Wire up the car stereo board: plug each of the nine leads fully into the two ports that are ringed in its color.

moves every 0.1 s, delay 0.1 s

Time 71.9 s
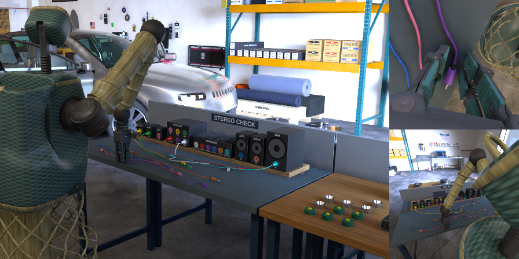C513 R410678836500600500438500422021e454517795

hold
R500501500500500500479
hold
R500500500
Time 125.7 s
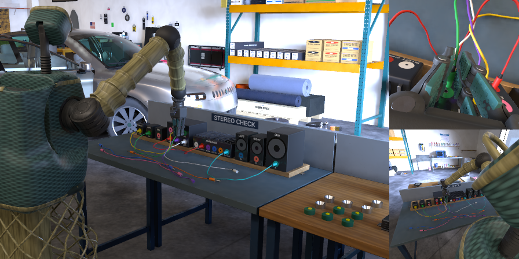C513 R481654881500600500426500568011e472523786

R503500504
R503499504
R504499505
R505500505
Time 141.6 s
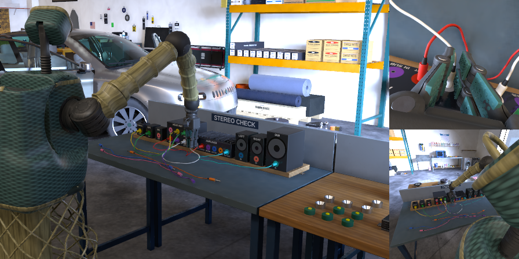C513 R499667869501600501426500568011e483529780

hold
R499499500
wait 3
R500499499500500500519
hold
hold
R499500500
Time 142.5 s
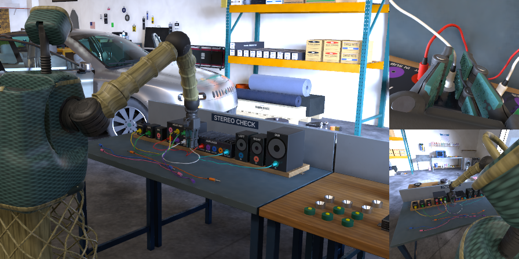C513 R499667868501600501426500568023e483529780

R499499499
R498495496
R497489492500502500500
R496481488500506500500
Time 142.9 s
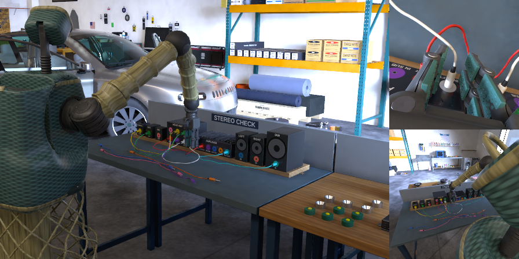C513 R499666868501600501426500568030e483528779

R495476483500511500500
R495475479500515500500
R496477475499518500500
R497482472499519500500e489476481
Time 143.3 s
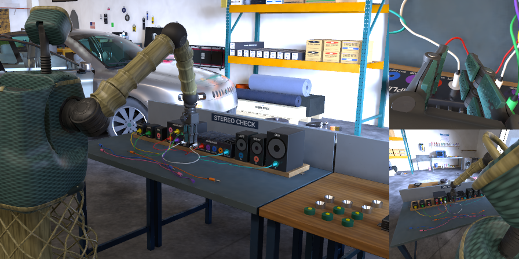C513 R497657860501600501438500578030e479519773

R497487469499519500500
R499491467500519501500
R499494467500518500500
R499498466499518500500
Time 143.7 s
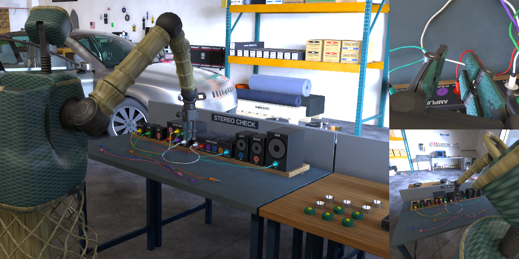C513 R496651847501600501463499593030e474508764

R499501466499518500500
R500503466499518500500
R501504466499519500500
R501506466500519500500e494491490
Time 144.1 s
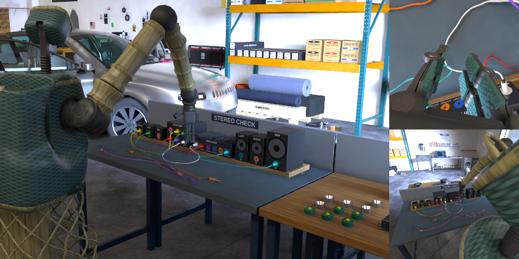C513 R496651832501600500490500599030e468502760

R501507467500518500500
R502507466499518500500
R501507467499519500500
R500507467500519500500
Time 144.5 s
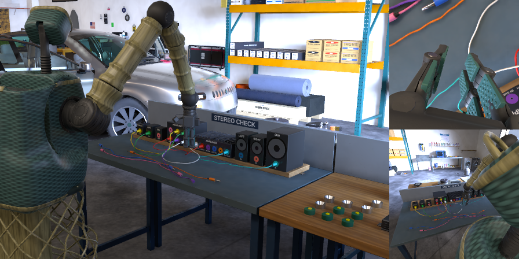C513 R497654817501600500518500598030e465498756

R501507467500518500500
R501507467499518500500
R501507467499518500500
R501507467500518500500
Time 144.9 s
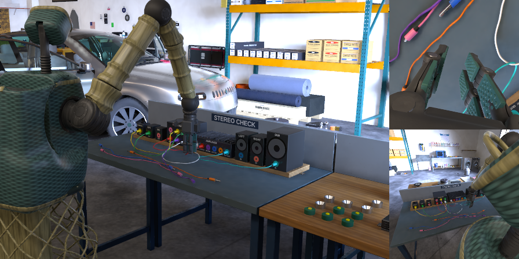C513 R498657802500600500545500589030e463495754

R501508466500519500500e502498492
R501508466499519500500
R501509467499518500500
R501509468500518500500
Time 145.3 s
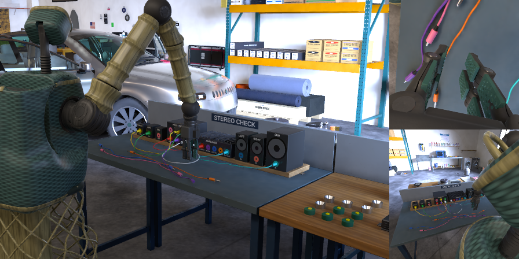C513 R498661787500600500569500573030e463495751

R501509468500518500500
R501511467499519500500
R501512469499518500500
R500514472500517500500
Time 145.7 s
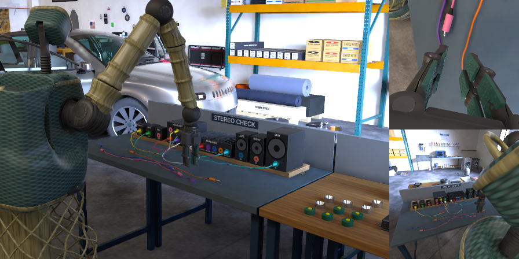C513 R499665773500600500586500550030e466495748

R501513476500515500500
R500510484499511500500
R500507492499506499500
hold
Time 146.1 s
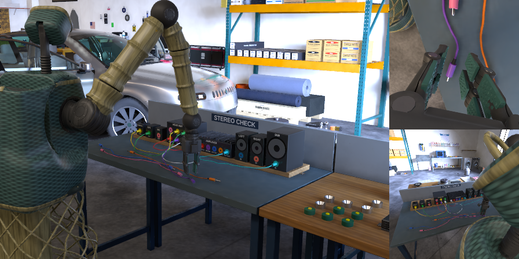C513 R499671763499600500595501530030e471498747

R499500499500501500500
hold
hold
hold
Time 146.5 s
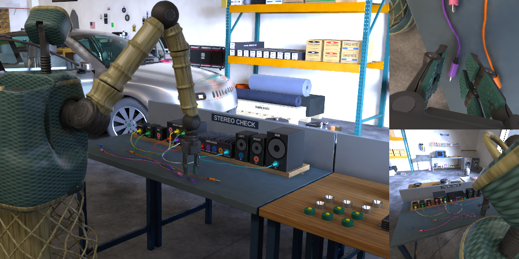C513 R499672762500600500596500528030e471498747

hold
R500500502
hold
hold
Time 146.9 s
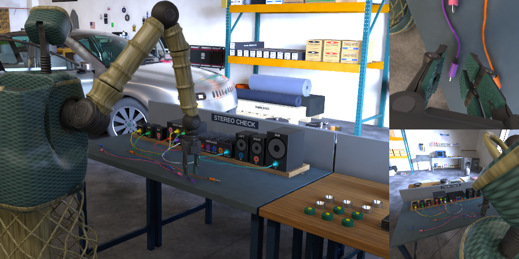C513 R499672762500600500596500528030e471499747

hold
R499499500
R499499500500500500491
R500502500500499500500
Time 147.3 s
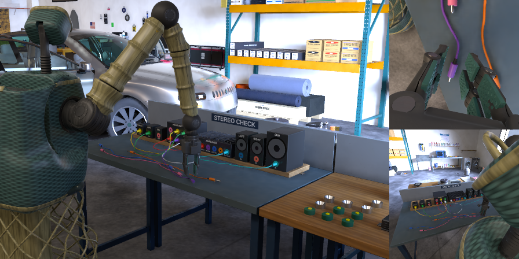C513 R499672762500600500596500528030e471499747

R501506501
R501511501
R501515501500499499500
R500514500
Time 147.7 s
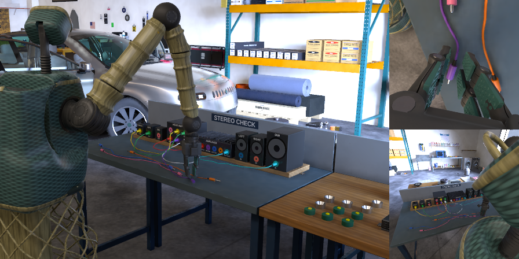C513 R500675763500600500596500528021e473501749

R500510500
R499505500
hold
R499500500500500500490
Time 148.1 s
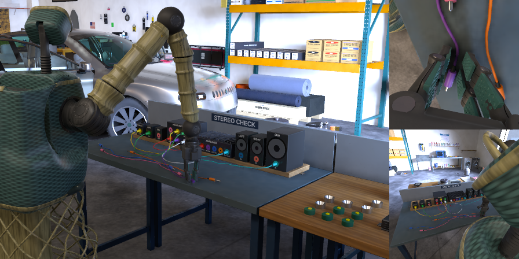C513 R500679763500600500596500529021e477504751

R500500500500500500479
hold
hold
hold
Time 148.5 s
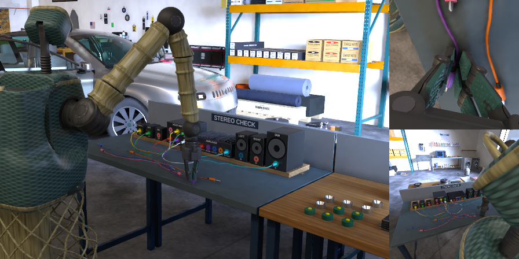C513 R500679763500600500596500529011e477504751

hold
hold
hold
R500500499
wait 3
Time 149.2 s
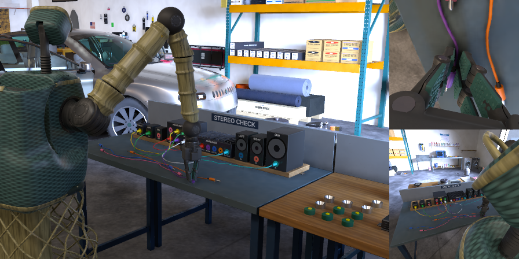C513 R500679762500600500596500529011e477504751

R500495501
R501489501500499500500
R501480502500493500500
R502472503500487500500e483480480
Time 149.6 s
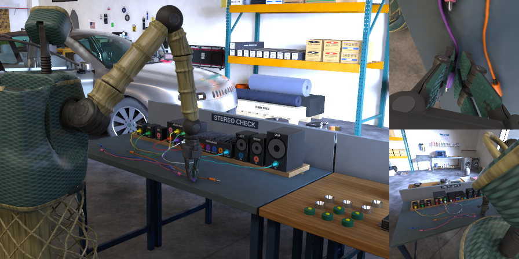C513 R500676763500600500595500531011e475503750

R504467505500484500500e481478476
R507465507500482500500e480480477
R510467510500482501500
R513470513499482501500
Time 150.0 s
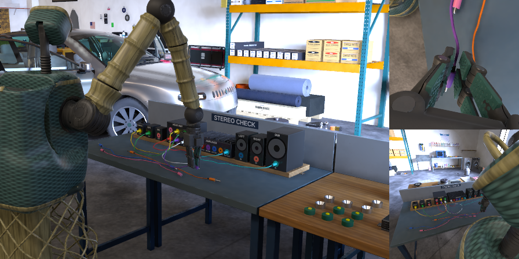C513 R503662765500600501584499554011e467494741

R517476518500482500500
R520482523500482500500
R522489526500482500500
R522495528500481500500e516510497
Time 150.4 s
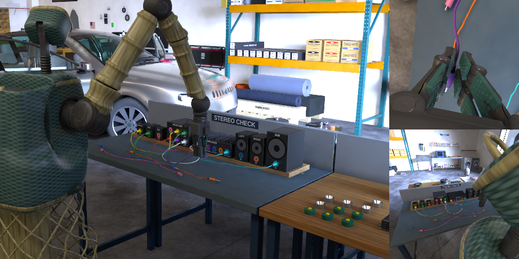C513 R511652774500600500566500575011e465491734

R521500529500482500500e520513499
R521502529501482500500
R520503530501482500500
R519504530501482499500
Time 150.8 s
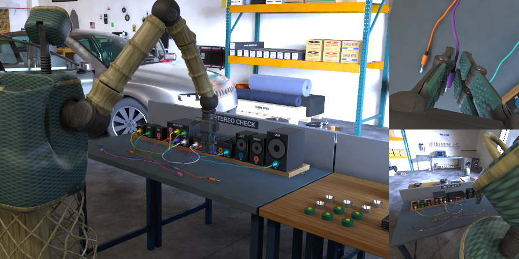C513 R520652786499600500542500591011e473496734

R519504531501482499500
R516501531500482500500
R509495531500482500500e513512503
R500491531501482499500e508507501
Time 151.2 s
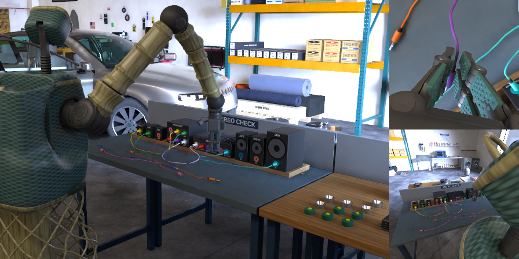C513 R528653800499600499516501599011e481503737

R492494531501482499500
R487501532500482500500
R485506533500482500500
R485509533501482500500
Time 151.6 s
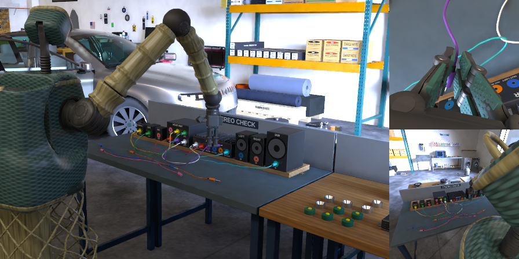C513 R524652814500600499488501599011e483507741

R485508532501482500500
R485508532500481500500
R485508532500482500500e508515516
R486509532501482500500e509516515
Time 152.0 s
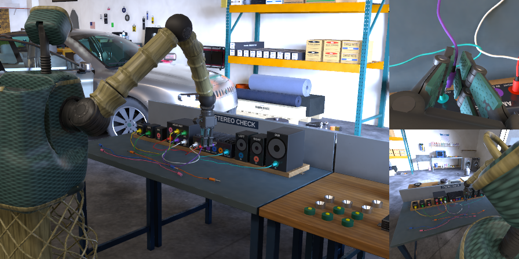C513 R518655828500600500461501592011e485511750

R486511531501482501500
R487513530501482501500
R489518526501483500500
R493521519500485500500
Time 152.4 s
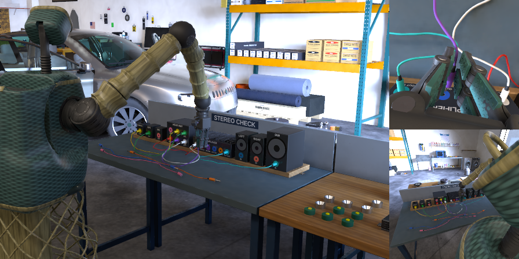C513 R512661842500600500437500578011e488519757

R497518510500489500500
R500513504501493500500
R500506500501496500500
hold
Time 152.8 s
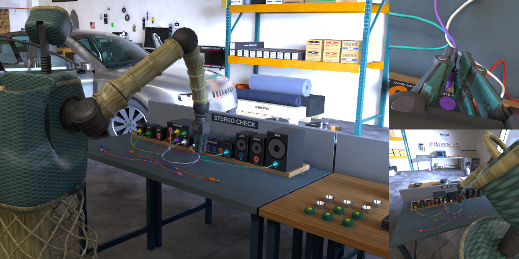C513 R511668846500600500426500568011e491525763

R499499500
hold
hold
R500499502
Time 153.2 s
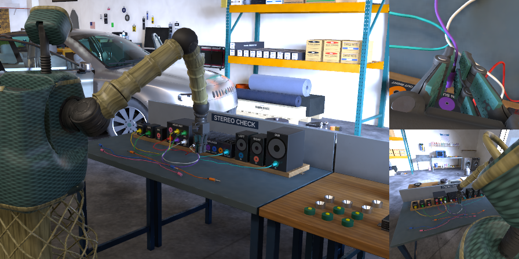C513 R511668846500600500426500567011e491526763

R500498505
R500498506
R501498506500500499500
R501497505
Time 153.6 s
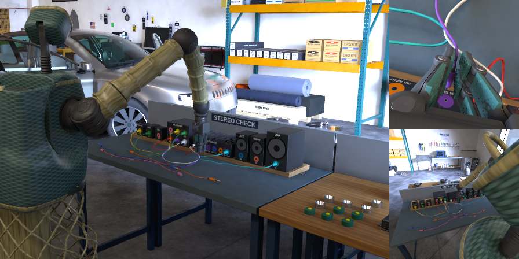C513 R511668848500600500426500567011e491526764

R501497505
R500498505
R501499505e502503500
R502499504
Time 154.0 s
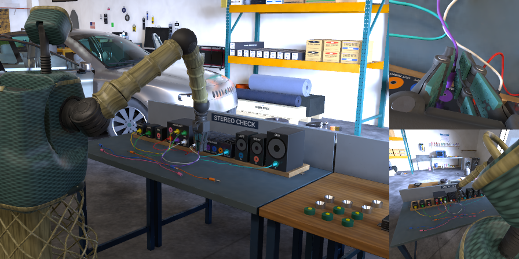C513 R512667850500600500426500567011e490526765

R503500504
R503500504
R503500504
R503499504
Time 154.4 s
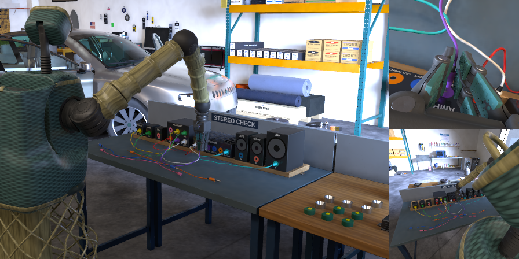C513 R513667851500600500426500567011e491528766

R503500504
R504500504
R504500504
R504500505
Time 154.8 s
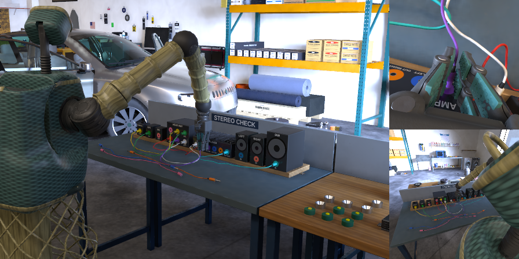C513 R514667853500600500426500567011e492529766

R505500506
R505500506
R505500506
R507500507
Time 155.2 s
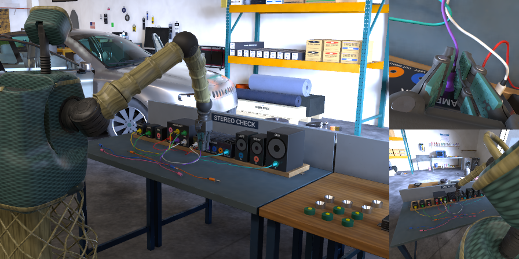C513 R515667854500600500426500567011e492530767

R508500509
R510500510
R511500512
R501502502500500500500
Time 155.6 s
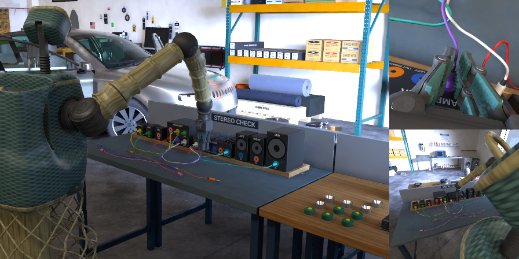C513 R515667854499600499426500567011e492531768

R501501502502500499500
hold
hold
hold
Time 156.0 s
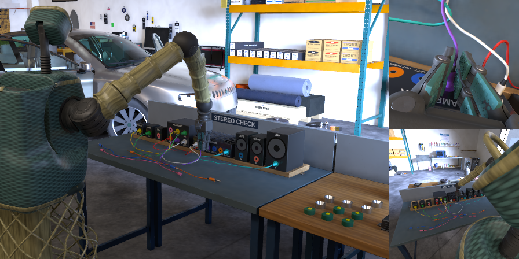C513 R515667854500600500427500568011e492529768

hold
R500500501501499499500
R499500500
R498500499
hold
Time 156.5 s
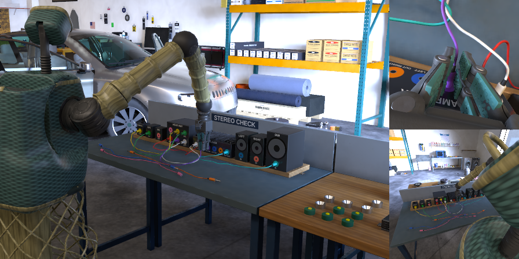C513 R515667854500600500426500568011e491529767

hold
R499499500500500500500
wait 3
R499499500500500500518
hold
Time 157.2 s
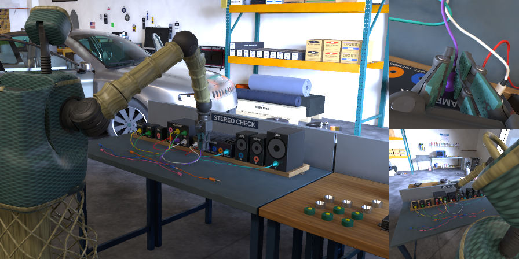C513 R515667854501600501426500568011e491529767

hold
R500500500
R499499498
R498495495
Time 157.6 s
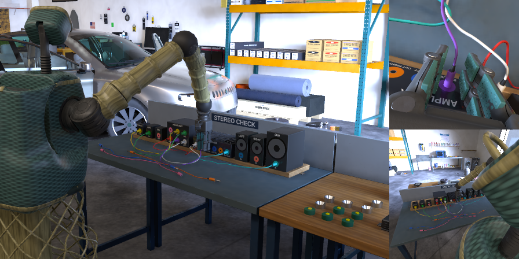C513 R515667854500600501426500568029e491529767

R496489490500501500500
R494483481500506500500
R493481473500512499500
R495484466500517499500
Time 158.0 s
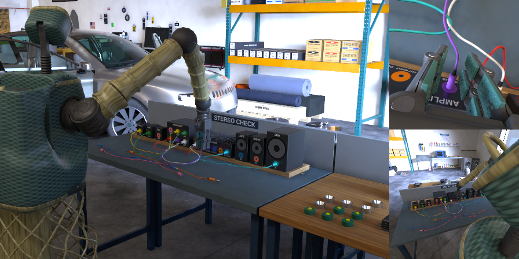C513 R514663849500600501429500570029e490524763

R497490462500519500500e490477479
R500496461500519500500e492481480
R501499460500519500500e491482483
R501501460499519499500e490484486
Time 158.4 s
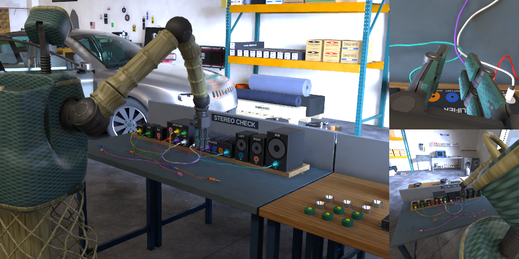C513 R513658833502600501450500587029e485513754

R501502460499519499500e489486489
R502504460500519499500
R503505460500519500500
R503505460499518500500
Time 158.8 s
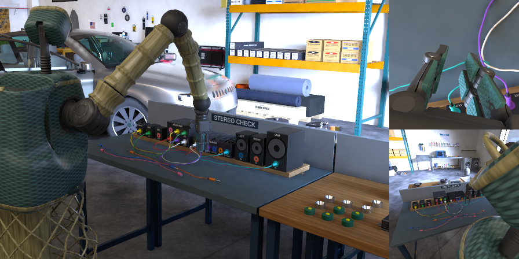C513 R513659815503600501478500597029e480506749

R502505460499519499500
R502505461499519499500
R502506461499519499500
R503507461499519499500e497495494
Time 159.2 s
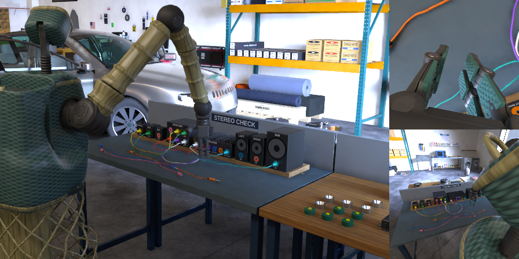C513 R515662797504600500506500600029e476502746

R503508461499519500500e500497493
R503509461499518500500
R503511463499518499500
R501513466499518499500
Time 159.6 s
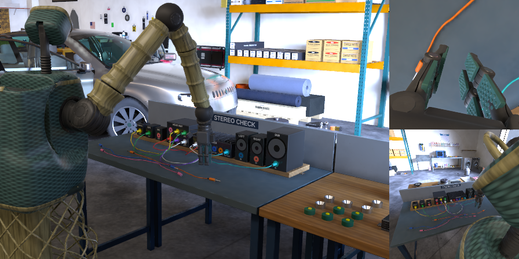C513 R516665780504600498535500594029e476501743

R501513471499515499500
R501511481500510500500
R501507490500506500500
R500503496
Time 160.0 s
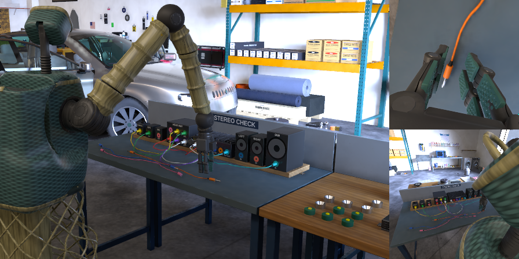C513 R517671768504600497554500584029e478502743

hold
hold
hold
R500503501500500500492
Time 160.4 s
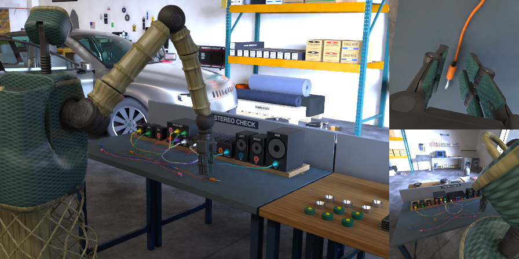C513 R517672767504600497556500583029e478503744

R500507502
R499512502
R499516502
R500513501
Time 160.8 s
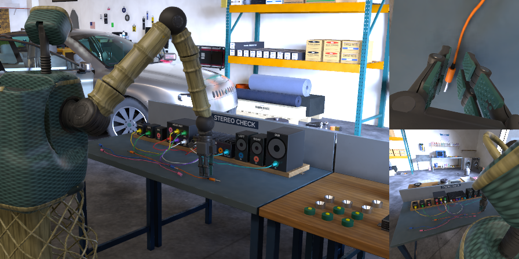C513 R517675767504600497556500583021e480505746

R500509500
hold
hold
R499501500500500500478
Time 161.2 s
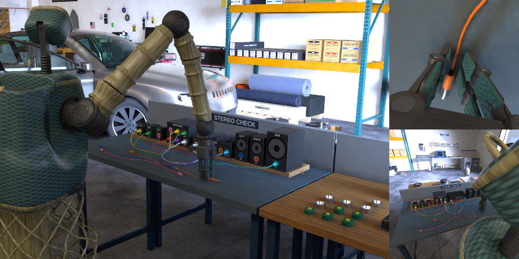C513 R517679768504600497556500583021e482508748

hold
R499501500
hold
hold
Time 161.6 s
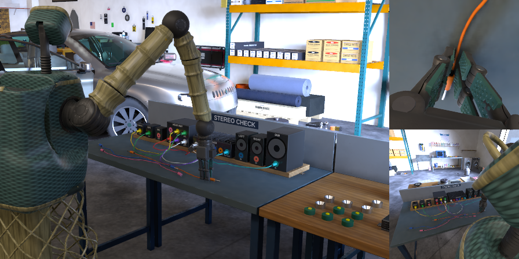C513 R517679768504600497556500583011e482508748

hold
R501498501
R504494502500499500500
R509488504500494500500
R513484506500488499500
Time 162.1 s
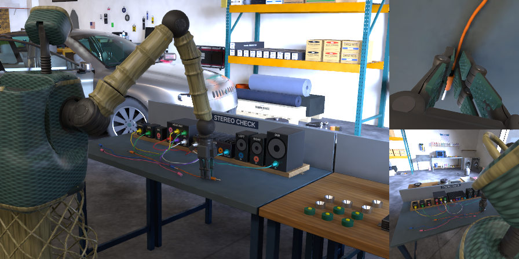C513 R519678768504600497555500584011e482507748

R516483507500484500500e502494478
R518484508500482500500e506497474
R520486508500481500500e508500475
R522490509500482500500e511504478
